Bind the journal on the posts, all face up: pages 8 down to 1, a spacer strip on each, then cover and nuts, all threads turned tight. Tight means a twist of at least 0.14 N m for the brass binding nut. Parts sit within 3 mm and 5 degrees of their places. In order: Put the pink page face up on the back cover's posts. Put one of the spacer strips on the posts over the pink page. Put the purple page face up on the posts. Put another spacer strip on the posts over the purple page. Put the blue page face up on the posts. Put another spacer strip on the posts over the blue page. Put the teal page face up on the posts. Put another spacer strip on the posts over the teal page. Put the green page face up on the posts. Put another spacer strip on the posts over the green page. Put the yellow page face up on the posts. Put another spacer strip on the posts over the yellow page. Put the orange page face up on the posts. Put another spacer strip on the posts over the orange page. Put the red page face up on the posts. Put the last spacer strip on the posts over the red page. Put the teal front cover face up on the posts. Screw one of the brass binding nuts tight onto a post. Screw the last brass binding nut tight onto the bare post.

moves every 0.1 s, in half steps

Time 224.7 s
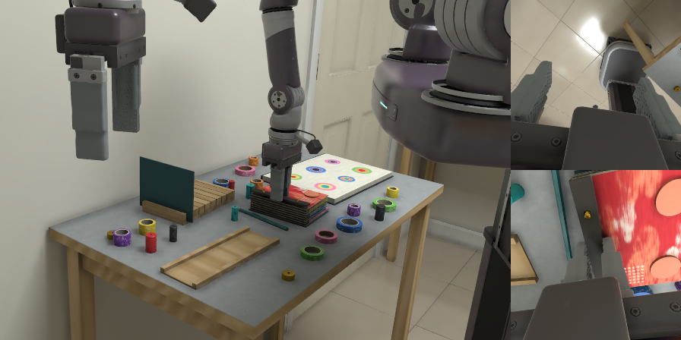C519 R522619546500600499555501584017e517493550 L466544387501600500510500600094e519445401

R502502499
hold
hold
hold
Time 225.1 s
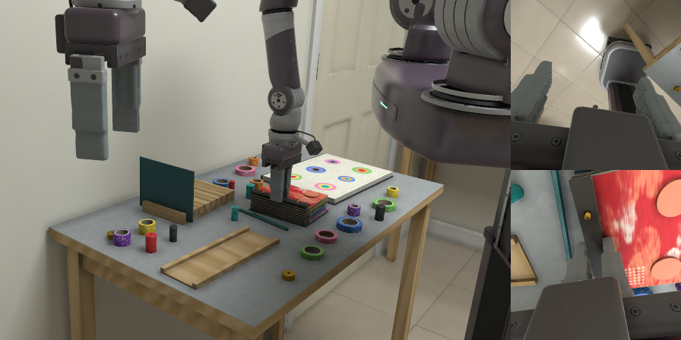C519 R522620546500600499555501584017e517493550 L466544387501600500510500600094e519445401

R503498501502500499510
R503496501
R500490500
R496482497500500500494
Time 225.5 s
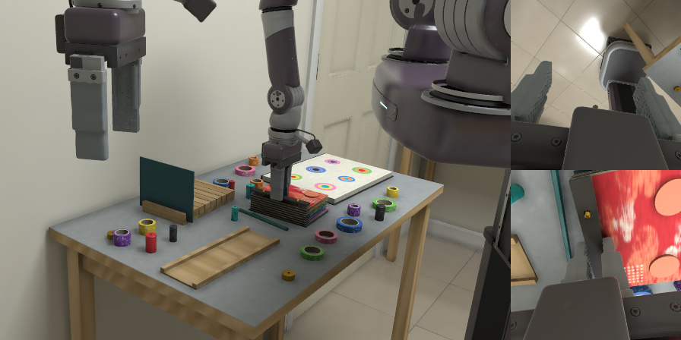C519 R522619546501600499555500584017e517492549 L466544387501600500510500600094e519445401

R479466499
R459454497501500502494
R433444494
R413440492500498500500
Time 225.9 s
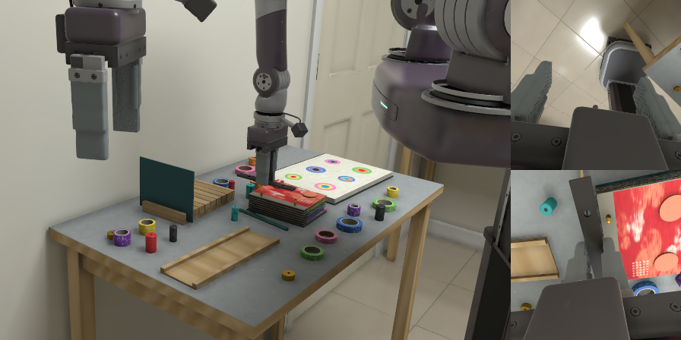C519 R510608545500600500554500584017e515483544 L466544387501600500510500600094e519445401

R396440491
R389444490
R387452489499500503500
R384458488
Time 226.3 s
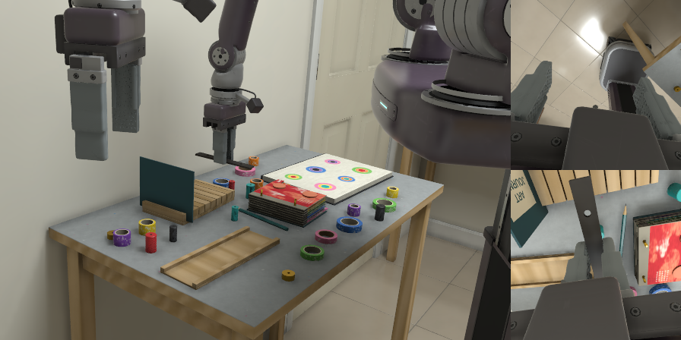C519 R485597543500600500554500584017e512476534 L465544386501600500510500600094e519445401

R387466485497498504500
R389474486495498504500
R405484490
R428496492497500504500
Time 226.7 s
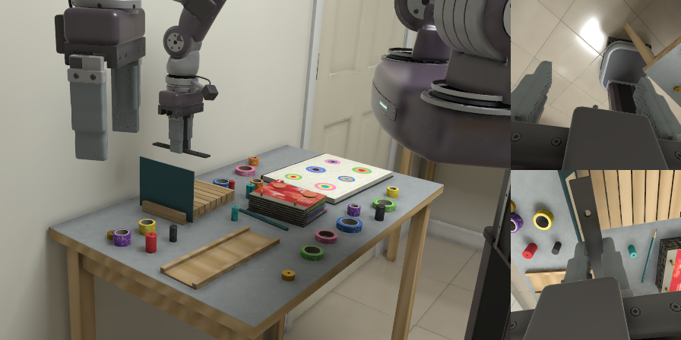C519 R463592540499600498553502585017e507480529 L465544386501600500510500600094e519445401

R455504494
R477506498
R491504500
hold
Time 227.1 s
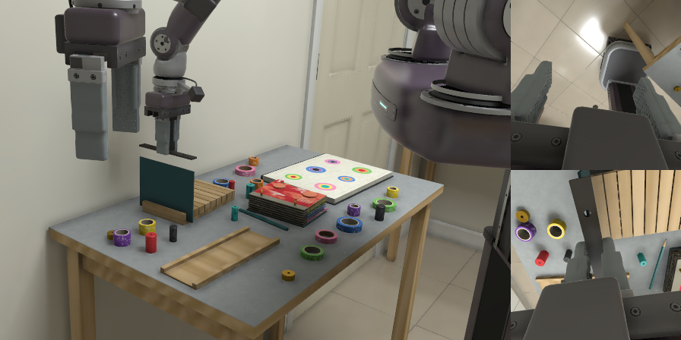C519 R458593539498600497553503585017e505485528 L466544386501600500510500600094e519445401

hold
hold
R503500501
R502502499502500499500
R498504496505500497500
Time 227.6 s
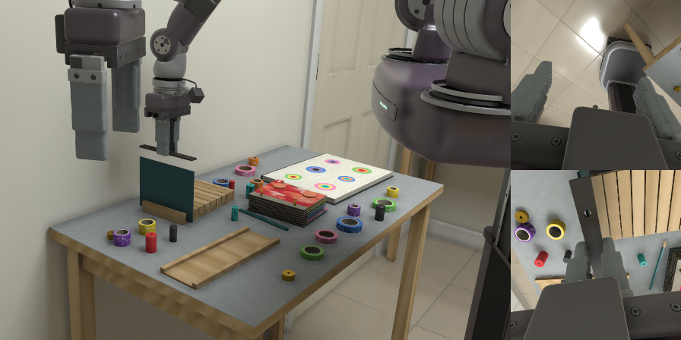C519 R458594539499600498553502585017e504485528 L466544387501600500510500600094e519445401

R497506495505500497500
R499506494505500497500
R500506496505500497500
R500508496505500497500
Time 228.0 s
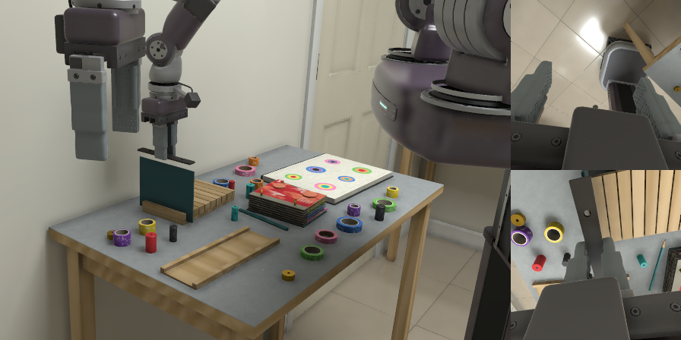C519 R457596538501600503553497585017e503487526 L466544386501600500510500600094e519445401

R499508498
R500508500
R503510501
R503510501
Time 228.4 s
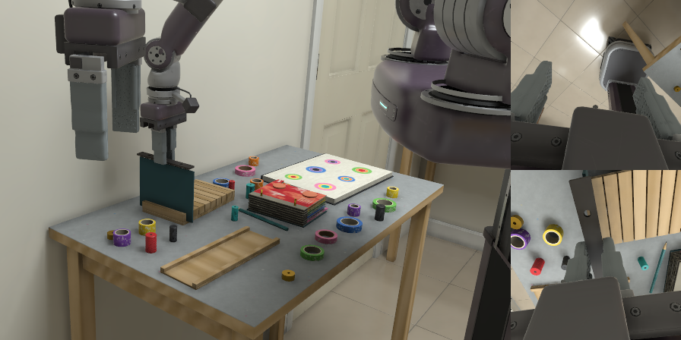C519 R457598538502600503553496585017e502490525 L466544386501600500510500600094e519445401

R503508501
R502508499
R502508499
R503498501
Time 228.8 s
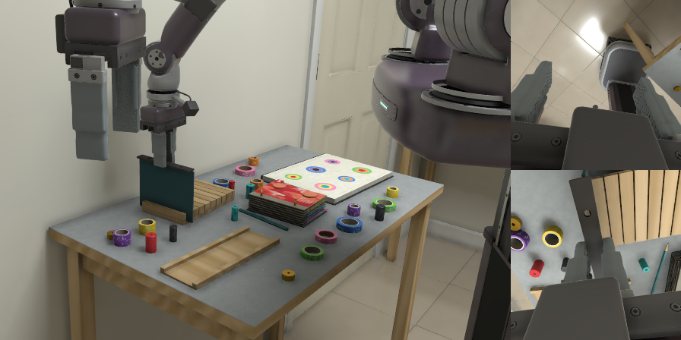C519 R457599538502600503553496585017e502491525 L466544386501600500510500600094e519445401

hold
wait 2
R502498499
hold
hold
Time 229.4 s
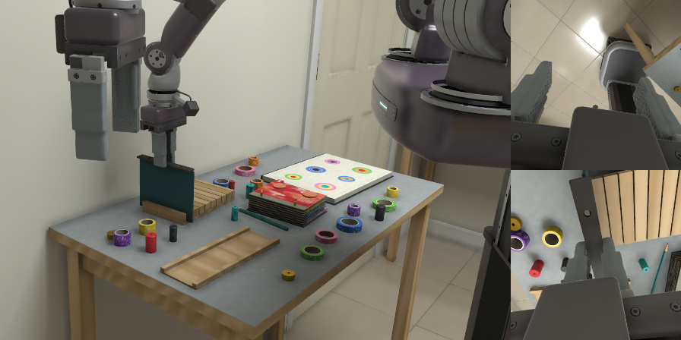C519 R457599538501600503553496585017e502491525 L466544386501600500510500600094e519445401

R502494499
R502486499
R504478500
R505470502498498501500
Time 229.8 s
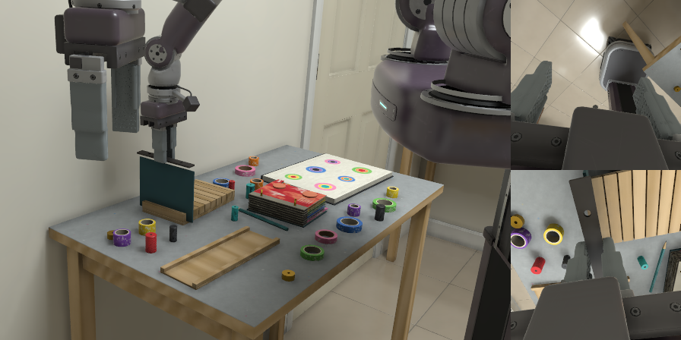C519 R457596538501600503553497585017e503489525 L465544386501600500510500600094e519445401

R507466506496498502500
R507466510493500503500
R508476507491500504500
R504490505493500503500
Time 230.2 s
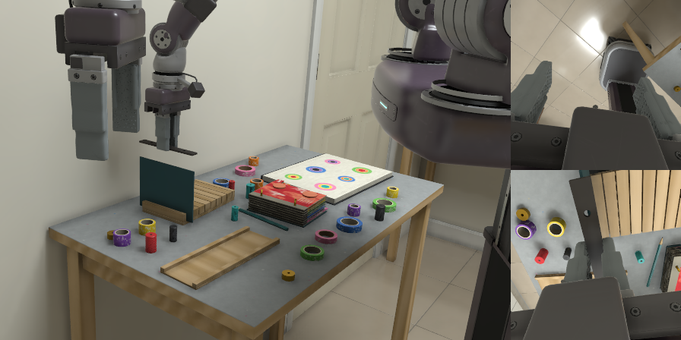C519 R458591539498600498552502585017e505483528 L466544386501600500510500600094e519445401

R504498503
hold
hold
hold
R501500497
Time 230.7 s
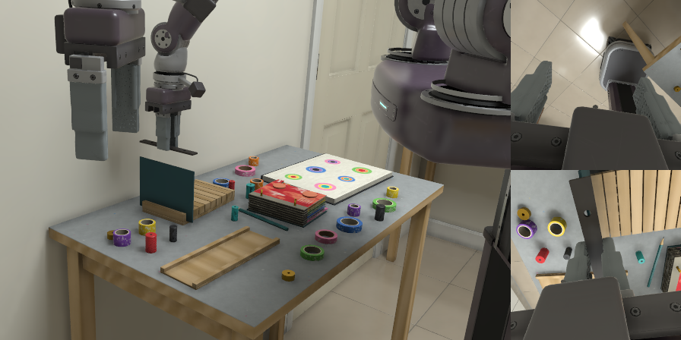C519 R458591539498600497553503585017e505483528 L465544386501600500510500600094e519445401

R500504496504502498500
R499506494505502497500
R499506494
R500508496504500498500
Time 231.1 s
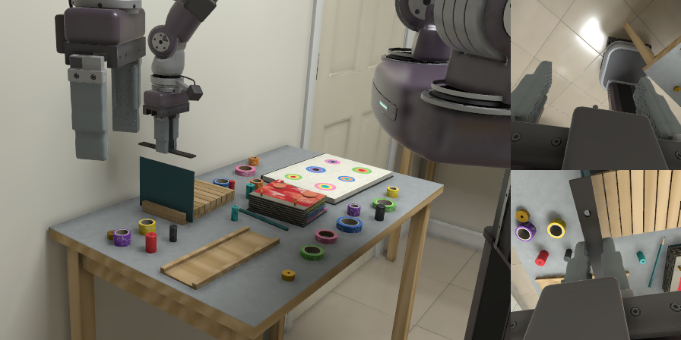C519 R457592538499600500553500584017e504484527 L465544386501600500510500600094e519445401

R501508497504500498500
R501508497
R502510499
R502510499
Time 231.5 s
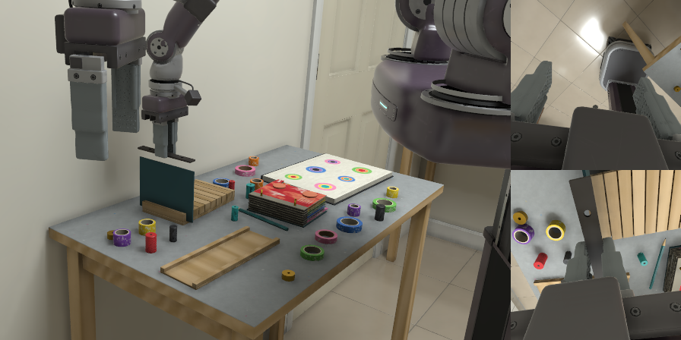C519 R457595538500600502554499584017e503486526 L466544386501600500510500600094e519445401

R503510501
R503510501
R503510501
R503508501
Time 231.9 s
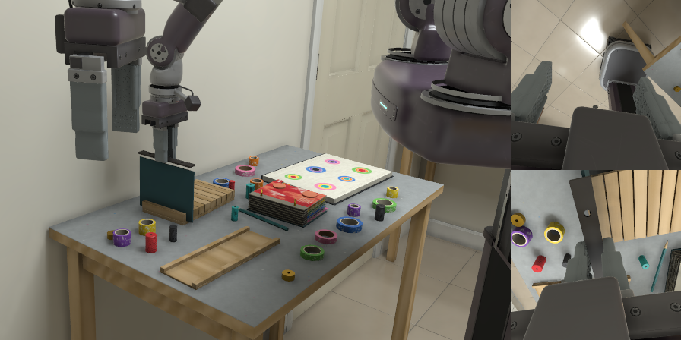C519 R457597538500600501554499584017e503488526 L466544386501600500510500600094e519445401

R503508501
R502510499
R502510499502500499500
R503508501
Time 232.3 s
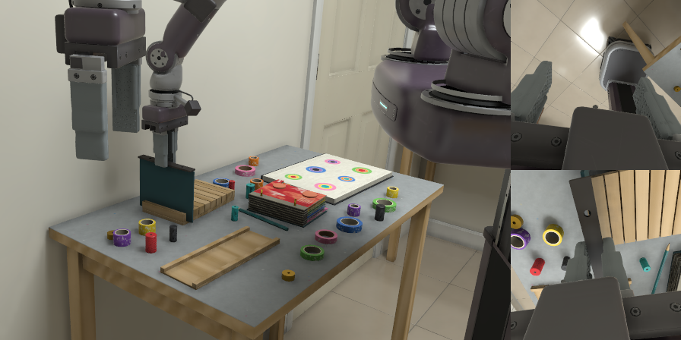C519 R457599538501600502553498584017e503490526 L466544386501600500510500600094e519445401

R503498501
hold
hold
hold
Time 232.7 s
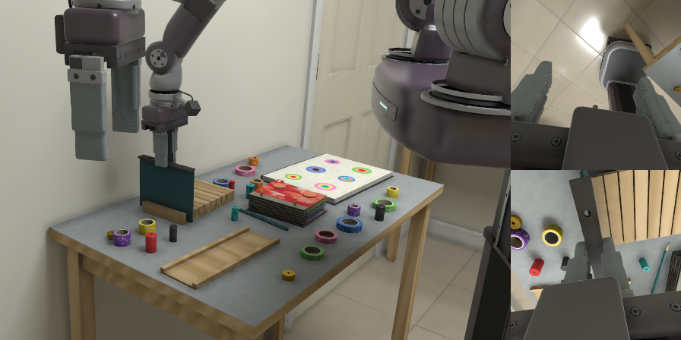C519 R457599538501600502553498584017e503490526 L465544386501600500510500600094e519445401

hold
hold
R502492499
R500484500
R502478499
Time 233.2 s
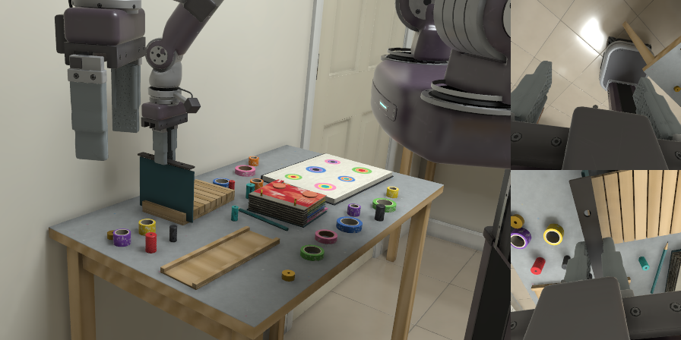C519 R457597538501600502553498584017e503489526 L465544386501600500510500600094e519445401

R503476501
R503472501498500501500
R504468503496500502500
R507474506495500503500
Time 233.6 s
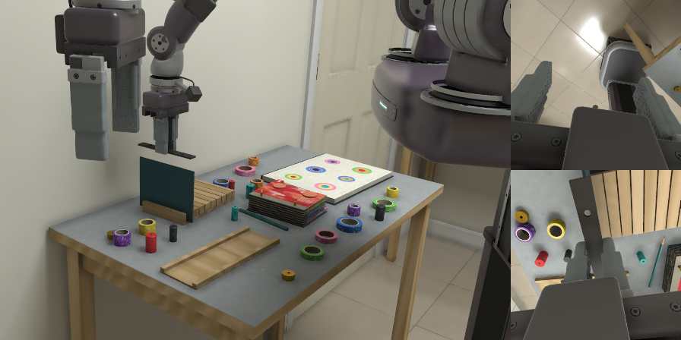C519 R457592538500600501553500585017e504484526 L466544386501600500510500600094e519445401

R506482508493500503500
R505492506
R504500505496500502500
R504502503
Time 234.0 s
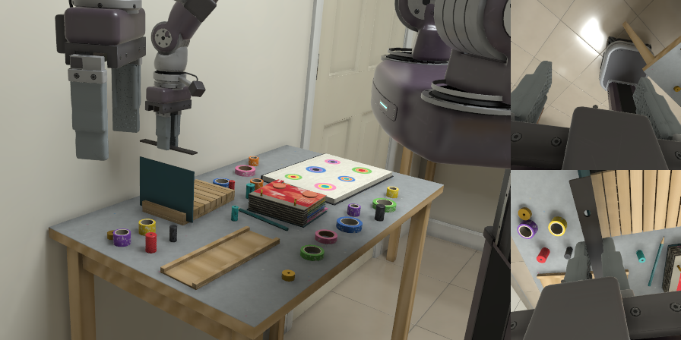C519 R458591539498600497553504584017e505482528 L466544387501600500510500600094e519445401

hold
hold
hold
R501502497502500499500
R500506496505500497500
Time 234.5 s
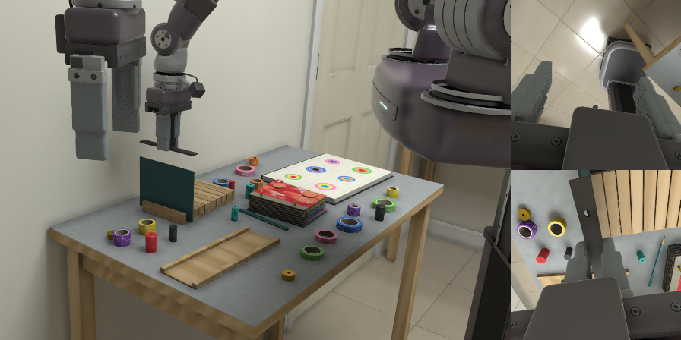C519 R458591539499600498554503584017e505483528 L466544387501600500510500600094e519445401

R499506494505500497500
R497506495506500499500
R497506495
R500508496504500498500
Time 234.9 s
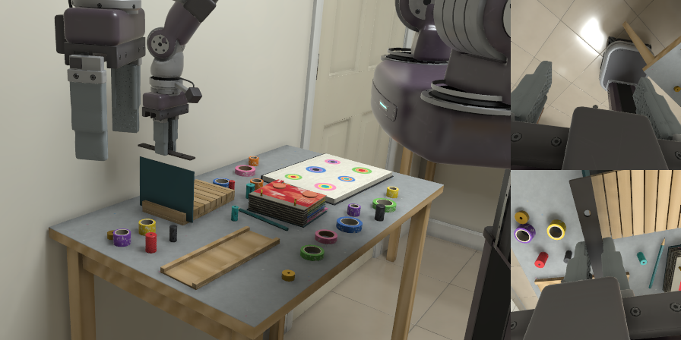C519 R457593538500600502554499584017e504485526 L466544386501600500510500600094e519445401

R502508499
R502508499
R502508499
R503510501
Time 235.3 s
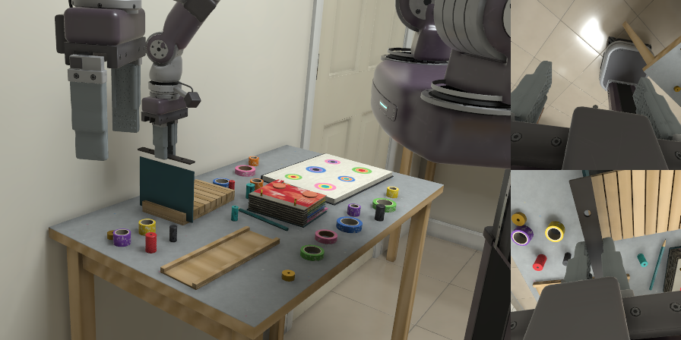C519 R457595538500600502554498584017e503487525 L466544386501600500510500600094e519445401

R503510501
R503508501
R503508501
R503508501
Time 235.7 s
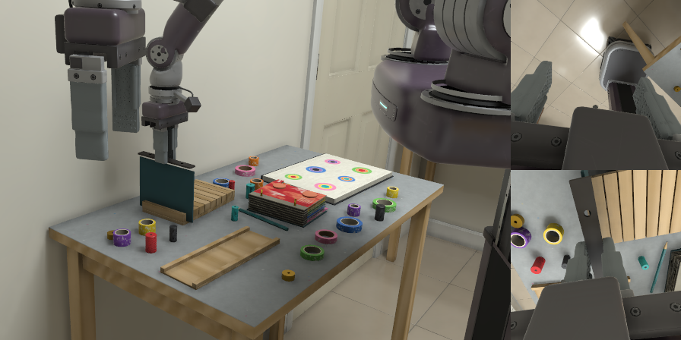C519 R457598538500600502554498584017e503489526 L466544386501600500510500600094e519445401

R503508501
R502508499
R502508499
R503508501
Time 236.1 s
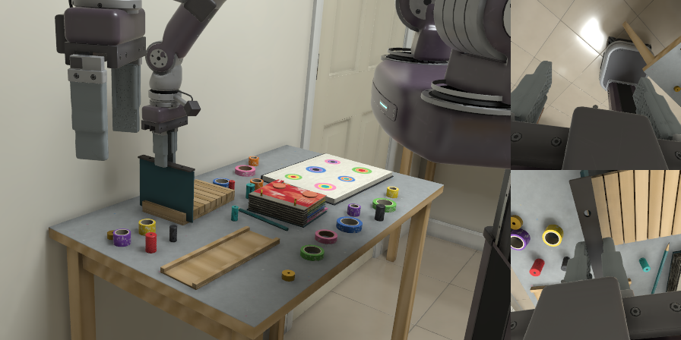C519 R457599538501600502554498584017e503490526 L466544386501600500510500600094e519445401

R503498501
hold
hold
hold
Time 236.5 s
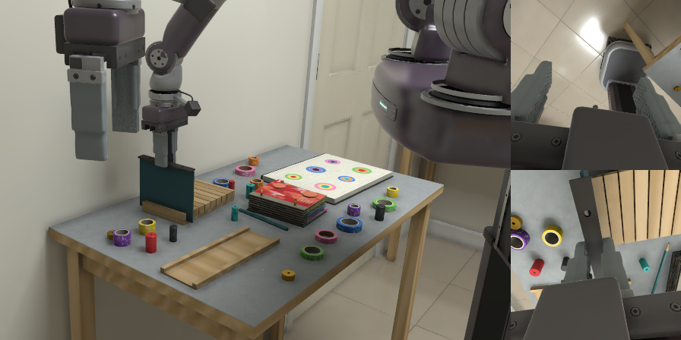C519 R457599538501600502554498584017e503490526 L465544386501600500510500600094e519445401

hold
hold
R504488500500500500490
R512480501
R529480504
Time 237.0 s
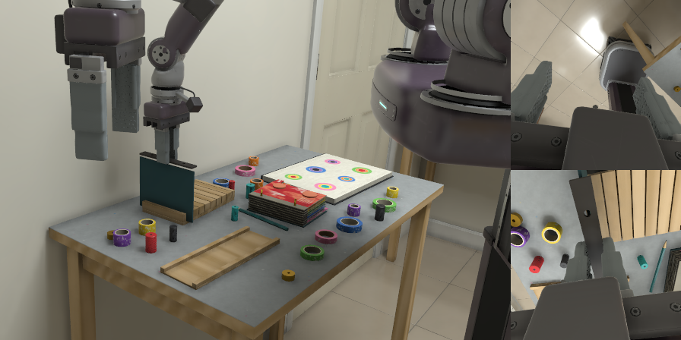C519 R459597538500600502553498584017e503488526 L465544386501600500510500600094e519445401

R550484507
R578494512498502501500
R600506515
R611514516497500499500
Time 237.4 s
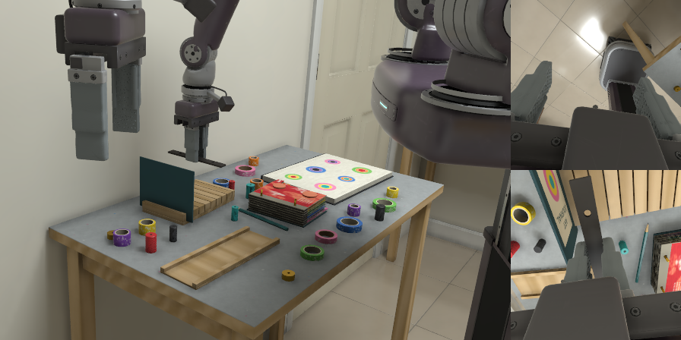C519 R477597541499600501554499584017e508479529 L466544386501600500510500600094e519445401

R619520517497500499500
R618526515
R617530514
R612536512
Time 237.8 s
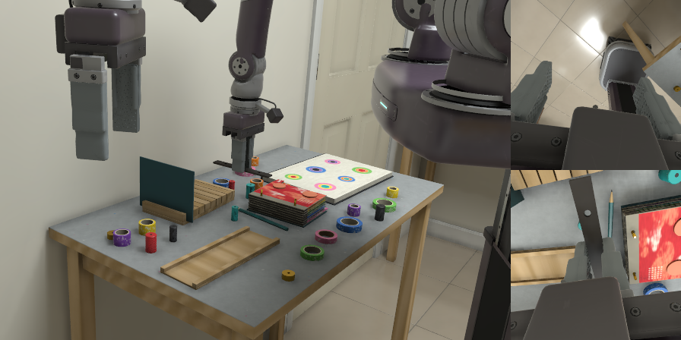C519 R502603544499600500554500584017e514477537 L466544387501600500510500600094e519445401

R603540511e511528548 Le498502501
R586542508
R567540506500502500500
R546534503
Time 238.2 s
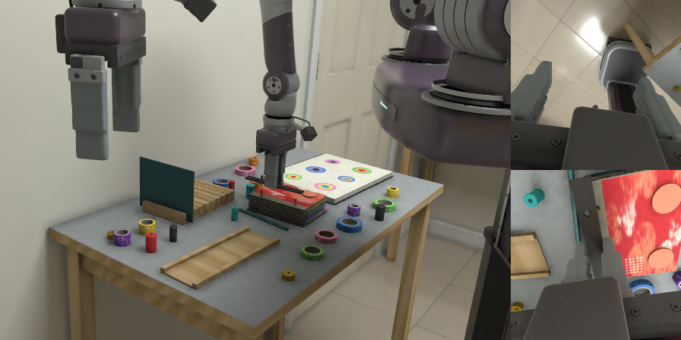C519 R519613546499600500555501584017e517485547 L466544387501600500510500600094e519445401

R527524501
R511510499
R504502498
hold
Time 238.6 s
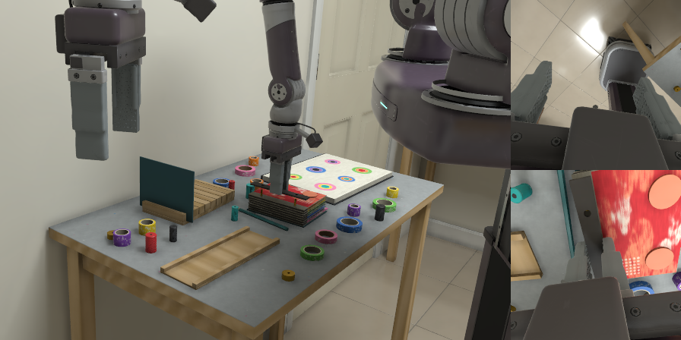C519 R521615546500600500555500584017e517489549 L466544387501600500510500600094e519445401

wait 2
R500500500
R500504500
R500506500
R500506500
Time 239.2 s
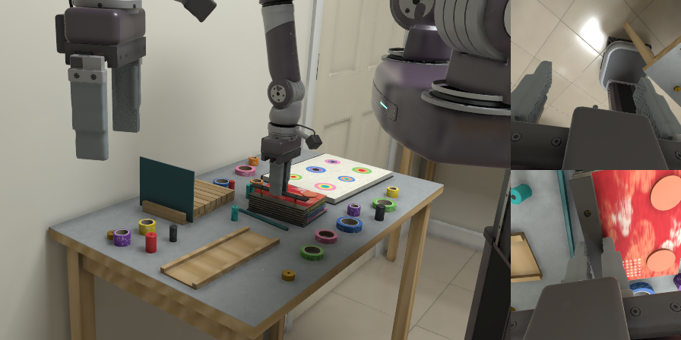C519 R521616546500600500555500584017e517490549 L466544387501600500510500600094e519445401

R500506500
R500508500
R502506499
R502504499
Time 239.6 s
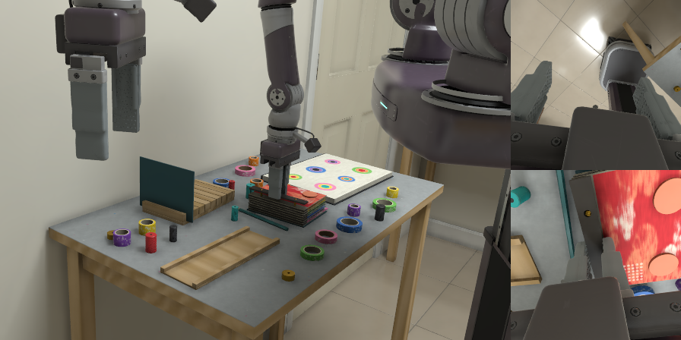C519 R520618546500600500555500584017e517491549 L466544387501600500510500600094e519445401

hold
R503500501
hold
hold
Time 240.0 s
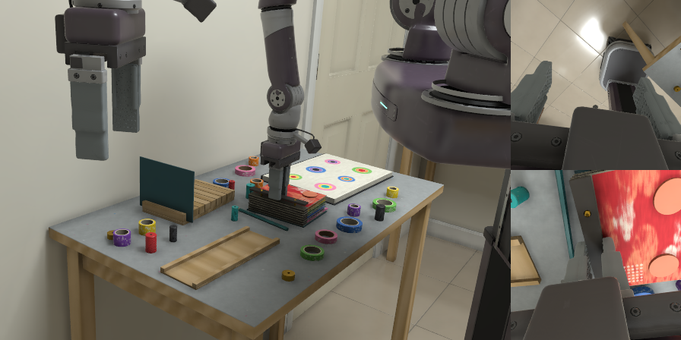C519 R520619546500600500555500584017e517492549 L466544387501600500510500600094e519445401

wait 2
R500498500
R500500500
R500502500
R500504500
R502498499
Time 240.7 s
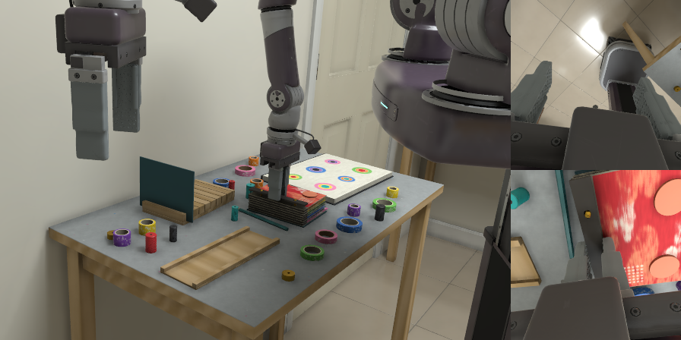C519 R520619546499600500555500584017e517492549 L466544386501600500510500600094e519445401

hold
hold
hold
hold
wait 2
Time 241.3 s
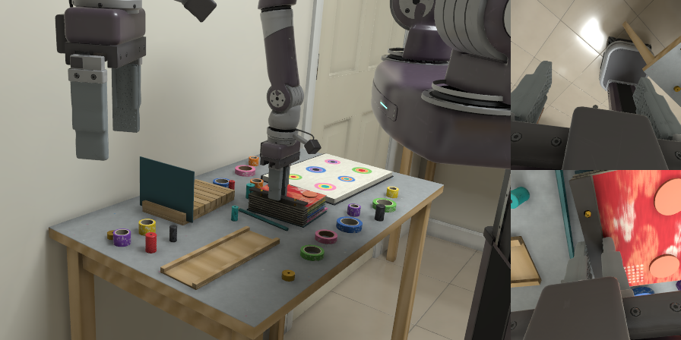C519 R520619546500600500555500584017e517492549 L466544387501600500510500600094e519445401

R501498502
hold
hold
hold
R500500500497500499500
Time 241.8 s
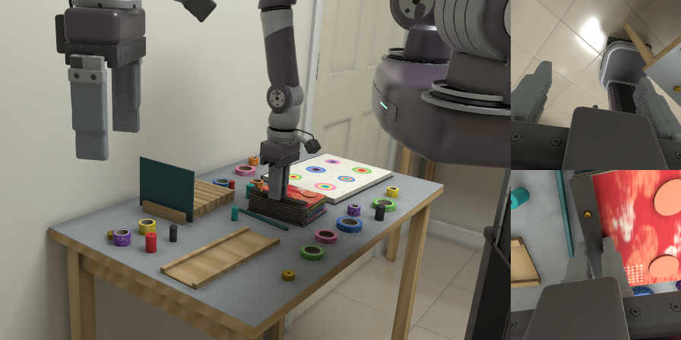C519 R520619546500600500555500584017e517492549 L466544387501600500510500600094e519445401

R500504500
R502498499500500500500
hold
hold
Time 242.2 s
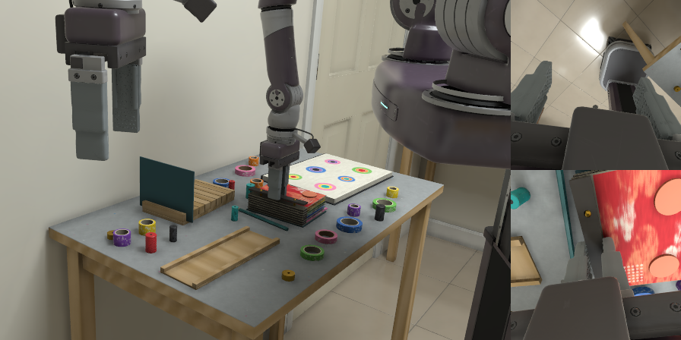C519 R520619546500600499555501584017e517492549 L466544387501600500510500600094e519445401

R503500501
hold
R502498499
hold
R500498500
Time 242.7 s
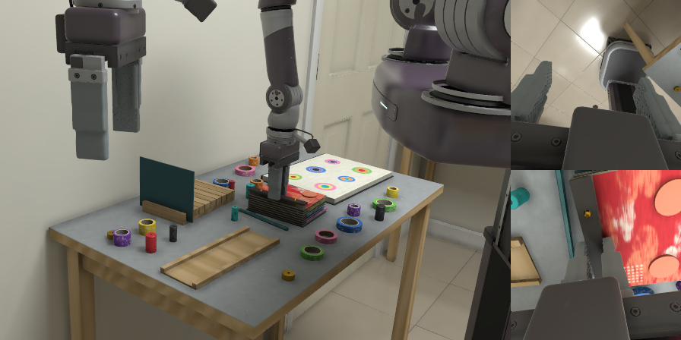C519 R520619546500600499555501584017e517492549 L466544387501600500510500600094e519445401

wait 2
R500500500
R500502500503500501500
R500504500
R502506499
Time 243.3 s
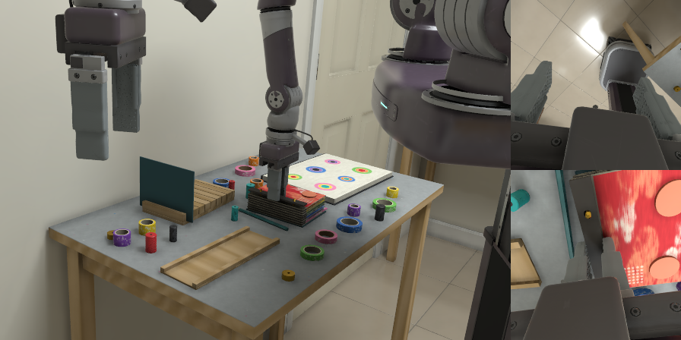C519 R520619546500600500555500584017e516493549 L466544387501600500510500600094e519445401

R502506499
hold
hold
hold
R502498499500500500510
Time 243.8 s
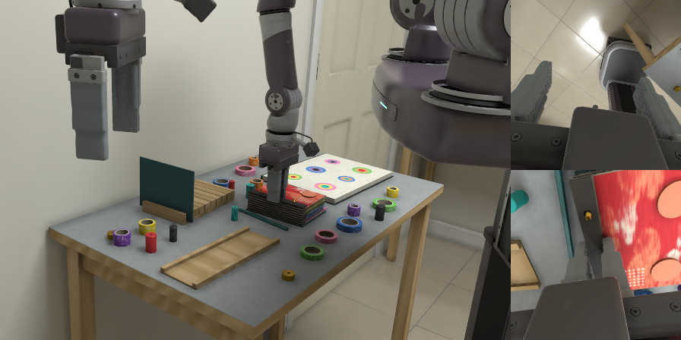C519 R520620546500600500555500584017e516494549 L466544387501600500510500600094e519445401

hold
hold
hold
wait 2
R498486501
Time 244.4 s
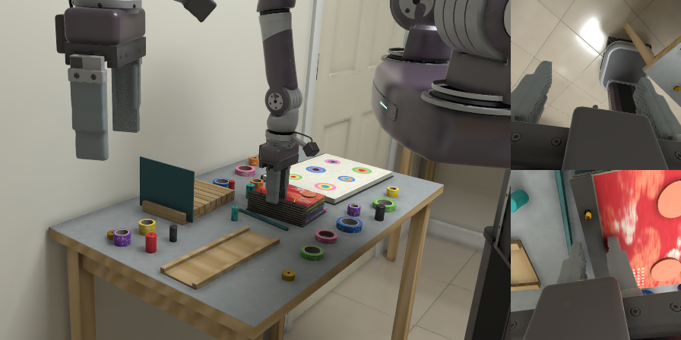C519 R520620546500600500555500584027e516494549 L466544387501600500510500600094e519445401

R491472500500500500486
R474458497
R452448496
R429442494
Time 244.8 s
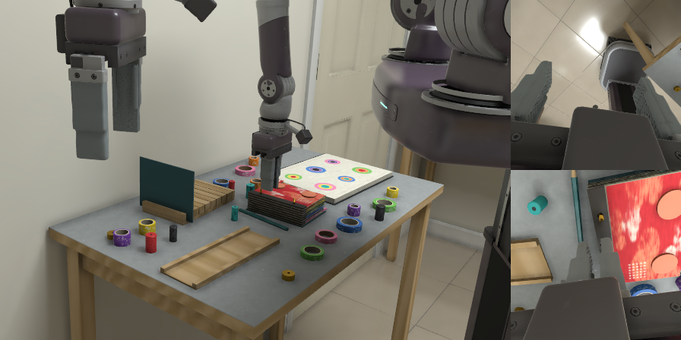C519 R514612546500600500555500584013e515485545 L466544387501600500510500600094e519445401

R410438492
R400440489500498500500
R396444491
R396450489498500501500
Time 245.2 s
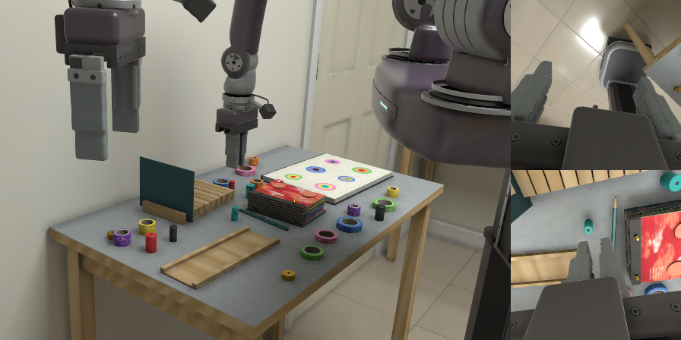C519 R492599544500600501554499584013e512475535 L465544386501600500510500600094e519445401

R390454487497500504500
R394462486495498504500
R398470486495498503500
R414482487
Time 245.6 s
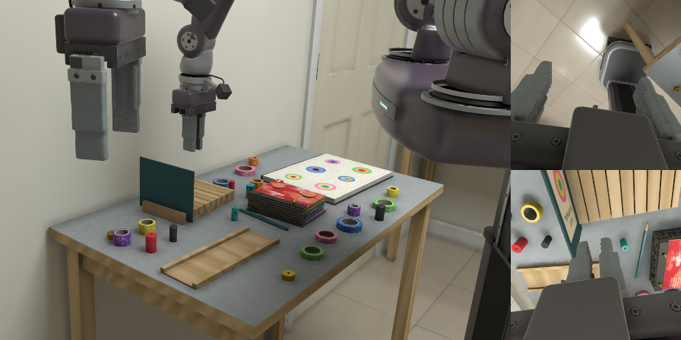C519 R469591541499600498554502584013e508477530 L466544386501600500510500600094e519445401

R434492491497500504500
R460502495
R479506499
hold
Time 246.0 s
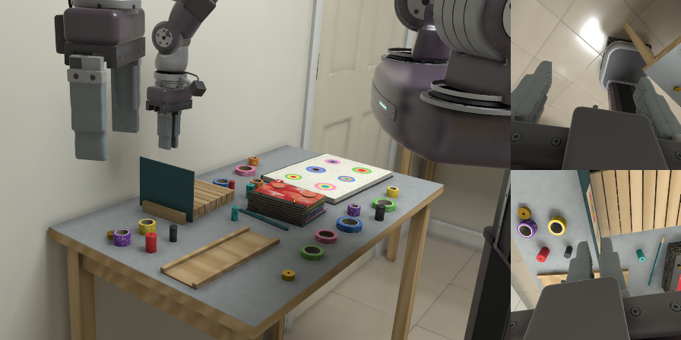C519 R458591539498600497554504584013e505482528 L465544386501600500510500600094e519445401

R500500500
hold
hold
R502504499502500499500
